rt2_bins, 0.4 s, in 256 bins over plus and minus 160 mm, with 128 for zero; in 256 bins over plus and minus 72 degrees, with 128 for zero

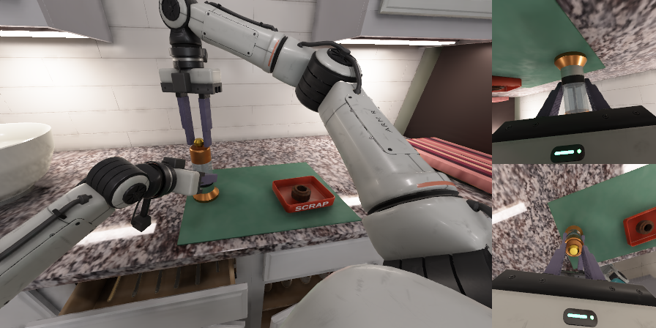R 521 -290 181, 0 0 -100, -89 -45 0, 38. L 522 -290 69, 39 -78 -50, 89 45 0, 52. Base. Head -46 29. Camera 133 -65 350, 61 -63 -48, -72 -70 0

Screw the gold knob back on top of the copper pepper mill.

0 128 128 128 128 128 217 178 128 128 128 128 128 128 174 128 128 128 128 128
